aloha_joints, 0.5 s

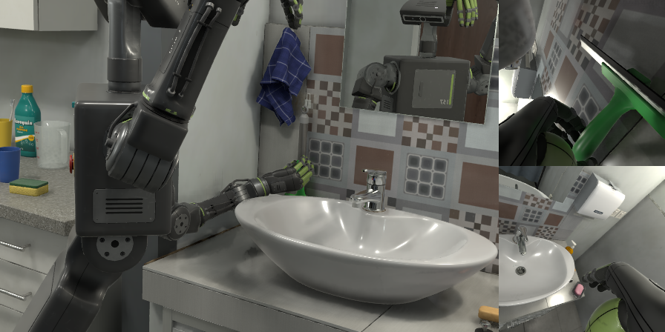R joints 157 7 -85 78 -62 104 -105, 293 47 624, 0 0 -100, 100 0 0, 96, tips 15 -12 123, 21 106 124, 4 106 125, -13 107 122, -28 104 102. L joints 17 19 39 68 -56 39 -42, 554 601 205, 59 65 47, -75 66 2, 27, tips 15 -24 124, 22 -65 125, 4 -67 125, -12 -61 121, -28 -63 109. Torso joints 473. Camera -35 -1349 658, 21 95 -22, 98 -21 4
[0.294, 0.337, 0.687, 1.190, -0.972, 0.679, -0.730, 0.29, 0.015, -0.024, 0.124, 0.022, -0.065, 0.125, 0.004, -0.067, 0.125, -0.012, -0.061, 0.121, -0.028, -0.063, 0.109, 2.734, 0.124, -1.479, 1.353, -1.089, 1.816, -1.827, 1.00, 0.015, -0.012, 0.123, 0.021, 0.106, 0.124, 0.004, 0.106, 0.125, -0.013, 0.107, 0.122, -0.028, 0.104, 0.102, 0.473]

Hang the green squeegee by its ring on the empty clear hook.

[0.221, 0.313, 0.669, 1.337, -0.990, 0.608, -0.663, 0.63, 0.015, -0.009, 0.124, 0.022, -0.085, 0.125, 0.004, -0.084, 0.125, -0.012, -0.084, 0.122, -0.027, -0.087, 0.109, 2.734, 0.125, -1.478, 1.354, -1.088, 1.816, -1.826, 1.00, 0.015, -0.012, 0.123, 0.021, 0.106, 0.124, 0.004, 0.106, 0.125, -0.013, 0.107, 0.122, -0.028, 0.104, 0.102, 0.473]
